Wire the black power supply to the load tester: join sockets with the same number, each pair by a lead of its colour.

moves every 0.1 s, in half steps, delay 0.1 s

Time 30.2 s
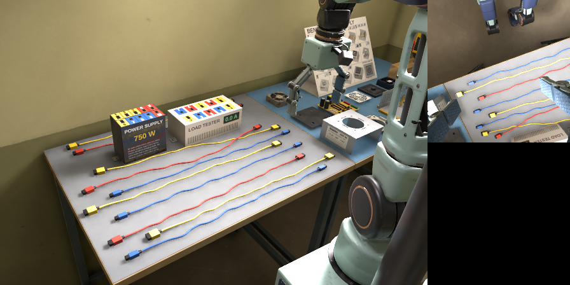C533 R571610462500600499413500450138e580516379

hold
R500494500
R500482500e500482500
R500466500e500464500
R500452500e500456500
R500450500e500458497
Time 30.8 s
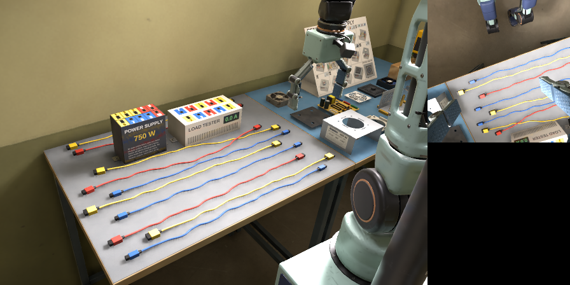C533 R571605462500600499413500450138e580512379

R500454500e500458500
R500458500e500458500
R500462500e500458500
R500470500e500458503
Re500474503
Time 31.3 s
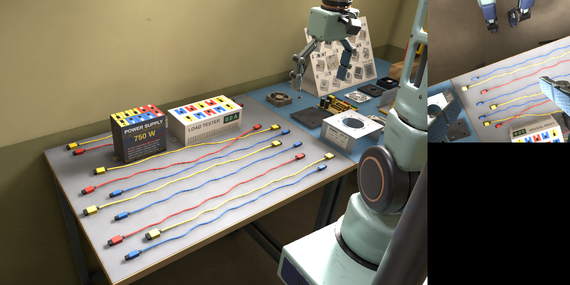C533 R571593462500600500413500450138e580501378

hold
hold
hold
hold
B501500500
B508500502
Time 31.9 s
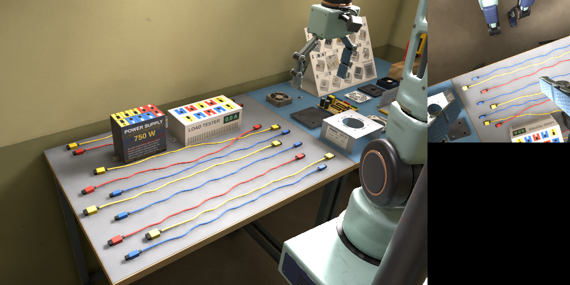C533 R571592462500600499413500450138e580497379

B520501505
B535502508
B547502511
B555502513
B560503514
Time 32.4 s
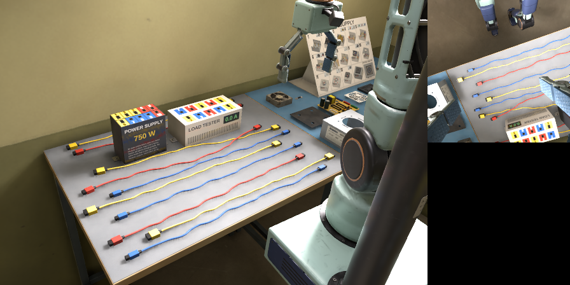C533 R561592473500600500414500448138e573497390

R498500501 B559503514
B555503513
B547502511
B536501509
B522501505
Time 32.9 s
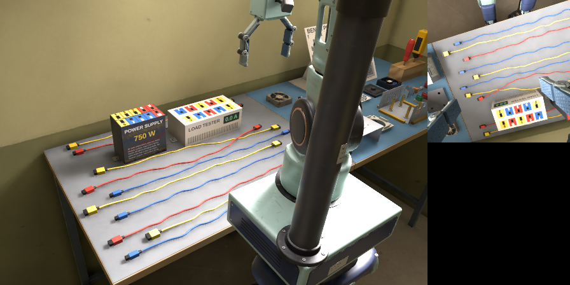C533 R539592497500600499417500444138e554497415

hold
hold
hold
hold
hold
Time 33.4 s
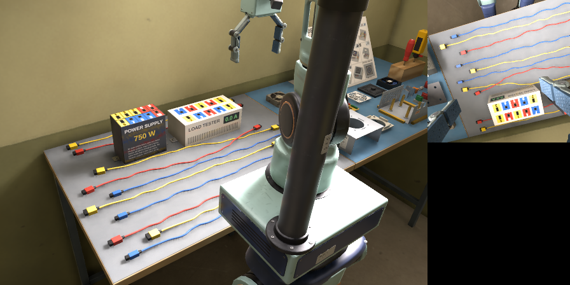C533 R535592501500600499418500443138e551497419

hold
R499500498498502501460
R487498490491510502460
R473500481484518502460
R461512475480526503460
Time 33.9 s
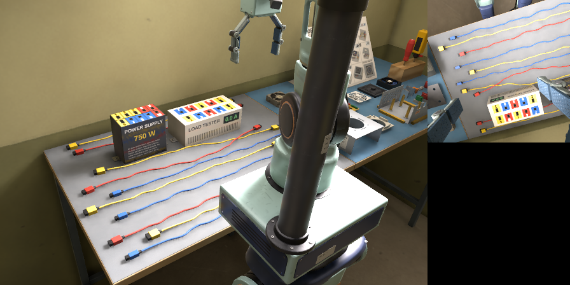C533 R533592500499600495415497448122e550498421

R455524471478528504460
R449534466478530504460
R441540462476530505460
R434548459476530505461
R429552459476530505500
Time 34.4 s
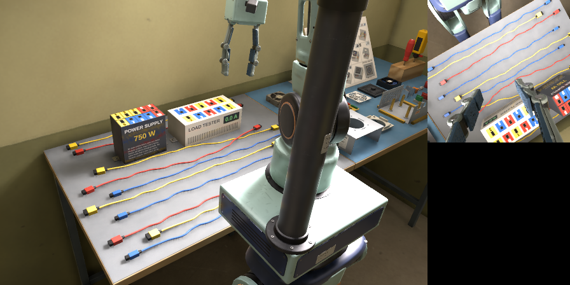C533 R521599492493597478405486471057e548499429

R423554458476528505500
R419556456478528507500
R420556458479528506500
R419554459479526506500
R417556460479526506500
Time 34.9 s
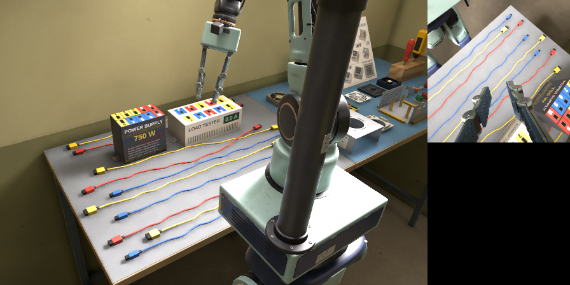C533 R500613481480590461402479501033e542503440

R417556463481526504500
R417554463481526504500
R415554464481526504500
R415554467482526506500
R412554466482526506500
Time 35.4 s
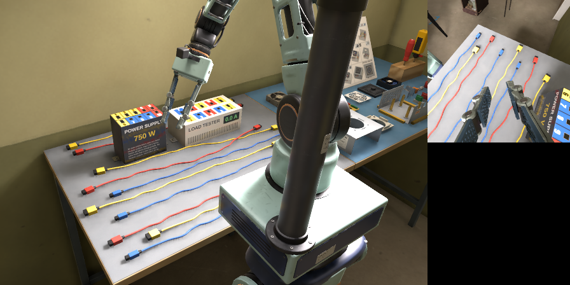C533 R475630470466580450407479531033e532513455

R413554468481528504500
R411552469479528506500
R414552472479528506500
R412552474479530506500
R414550475479532506500
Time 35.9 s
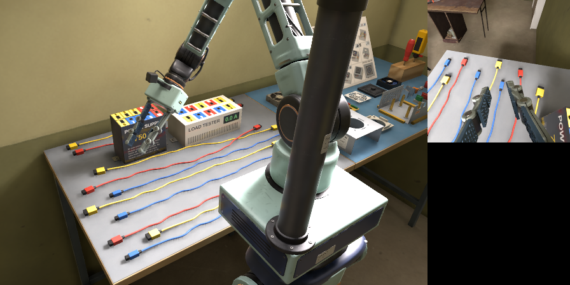C533 R453643462451569446418484554033e524523465

R419548479479530506500
R423546481478530507500
R428544484479530506500
R439542489482528506500
R447540493486522505500
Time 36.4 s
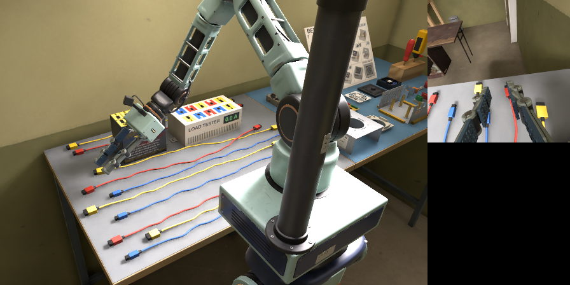C533 R431657456434555449436495577033e517541477

R463534498492514503500
R478528497497508502500
R490516500
hold
hold
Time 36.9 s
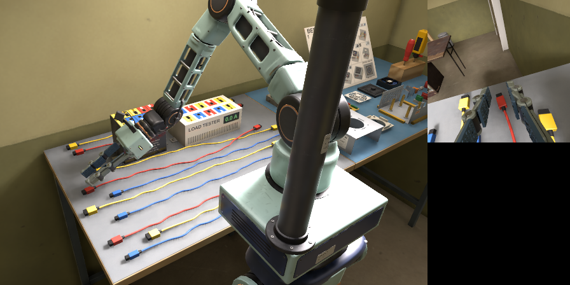C533 R422665454427550453446500584033e514553483

hold
hold
R503508498500498500496
R505518494
R504524495
R502522499
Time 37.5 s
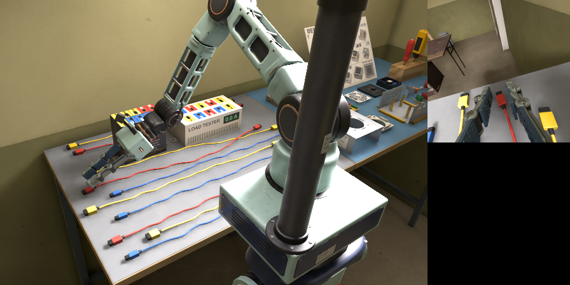C533 R423668454428550452445500583029e514555483

R501522502
R500522500
R502520499
R500514500
hold
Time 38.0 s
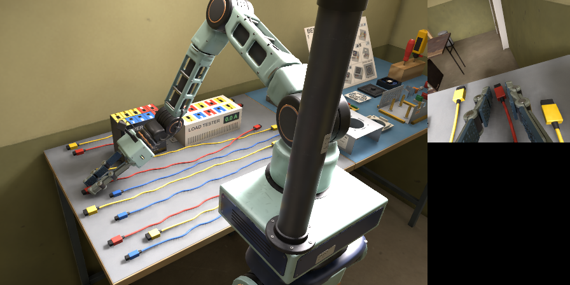C533 R423673454428550452445500583029e513560485

R500504500
R500504500502500499471
hold
hold
hold
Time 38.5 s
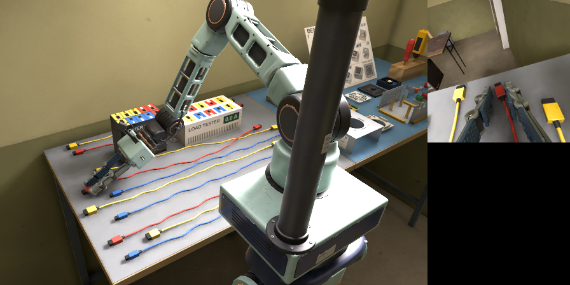C533 R424673453428550452445500583021e513560485

R497504502500500500500
hold
hold
hold
R509484506505500494500
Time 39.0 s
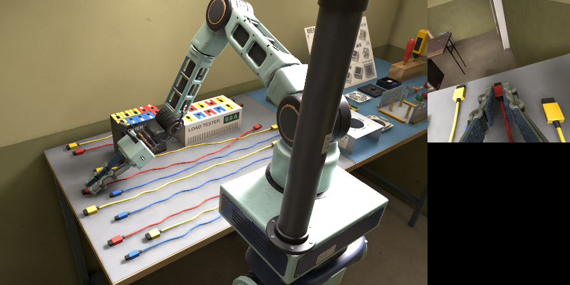C533 R423673453428550452444500583015e513560485

R523462510509500486500
R538446511516500478500
R548444517519500473500
R552444523520500470500
R555446526520498470500
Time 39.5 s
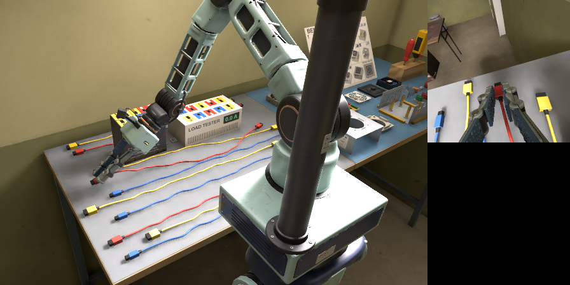C533 R432662457438567460445499584015e514534471

R557446529521498469500
R557444535521500469500
R556444541521500469500
R552448546521500469500
R547450549521500469500
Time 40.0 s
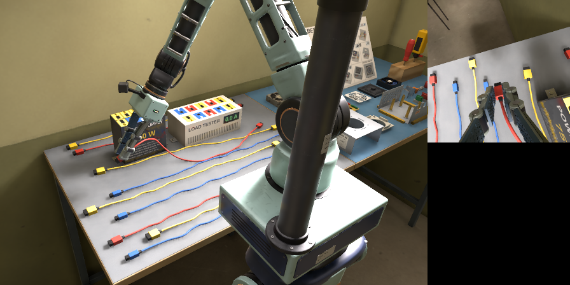C533 R446648465457586473445498583015e515517451

R541452551521500469500
R535456553521500469500
R529458558521500469500
R521462562523500468500
R515466564523500468500
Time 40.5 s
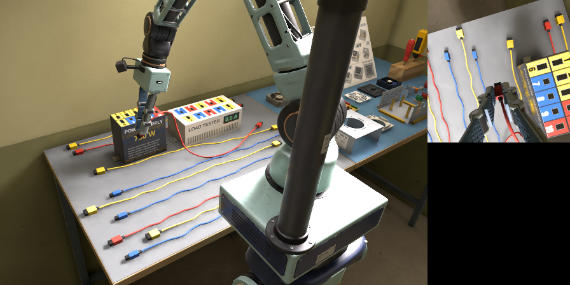C533 R458634480485599493444498583015e512510434

R509472561523500468500
R503476560521500469500
R495482559521500469500
R489488556523500470500
R485494554523500470500
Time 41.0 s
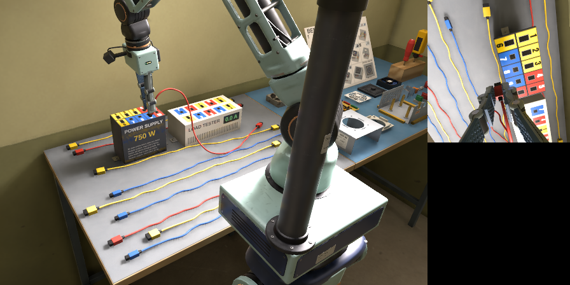C533 R459628496514598512444498583015e499518431

R484498552523498470500
R481506552521498472500
R483512548519500476500
R492516539512500483500
R499516526507498492500
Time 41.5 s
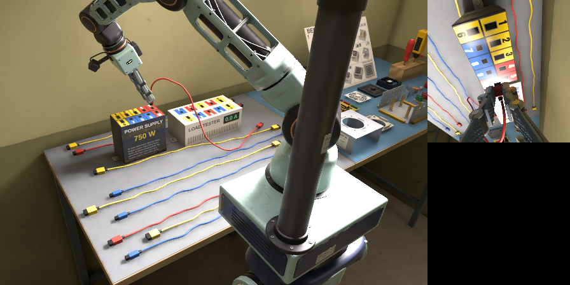C533 R455628509537589528443498582015e485532432

R502510513
hold
hold
hold
hold
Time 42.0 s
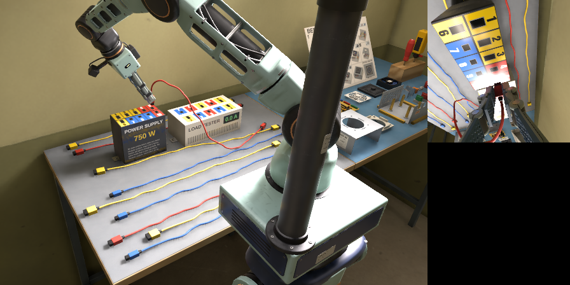C533 R455630512540586531443498582015e483536433

hold
hold
hold
hold
hold
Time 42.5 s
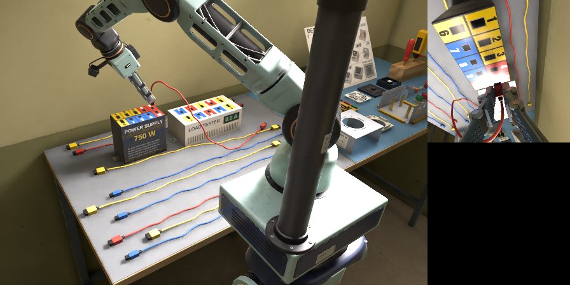C533 R455630512540587530443498582015e483535433

R500508503500502497500
R500516503
R500518503
R501512502
R500508500
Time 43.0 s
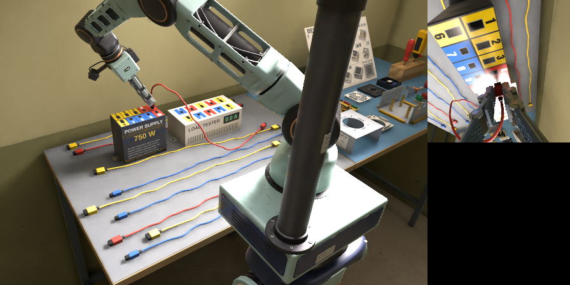C533 R455633513541586530443498582015e481538433

R500510500
R500510500
R500510500
hold
hold
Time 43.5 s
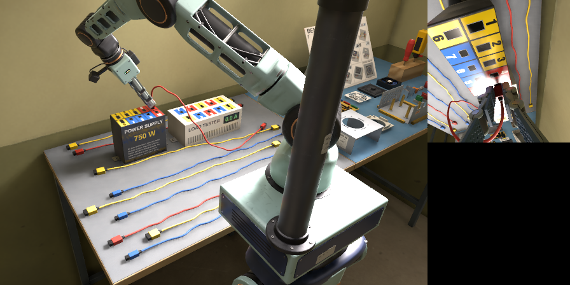C533 R455634513541586531443498582015e481539434

R501516502498500501500
R501524502497500502500
R501528502497500502500
R501532502
R501526502
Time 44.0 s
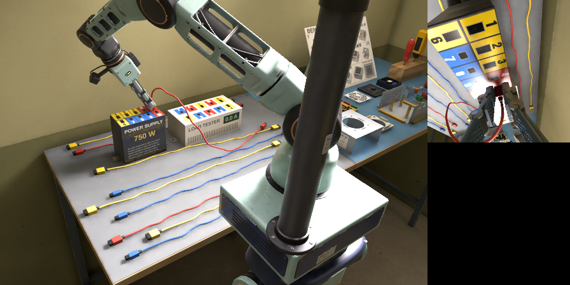C533 R455636513541586530443498582015e481539434

R501524502
R500514500
R500502500498500501500
R500498500500500500500
R500496500
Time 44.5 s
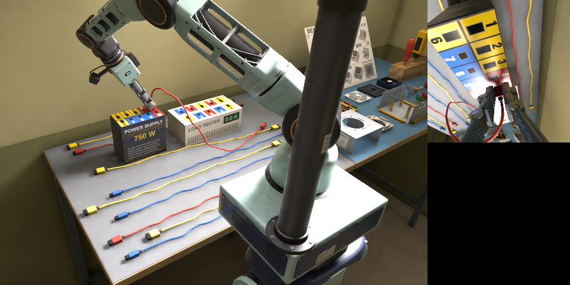C533 R455636513541586530443498582015e481539434

hold
R500494500
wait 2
R500506500500500500500
R503516500498500501500
R503528500497500502500
R503536500
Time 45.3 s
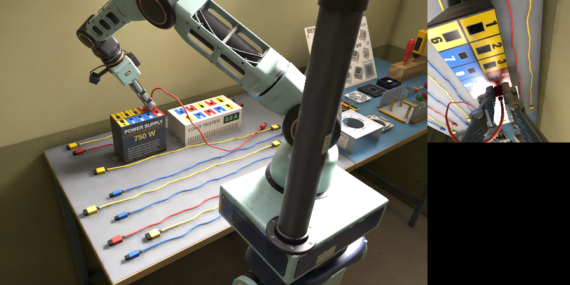C533 R455636513541586530443498582015e481539434

R503538500
R503536500
R502520499497500502500
R500504500498500501500
R500498500500500500500
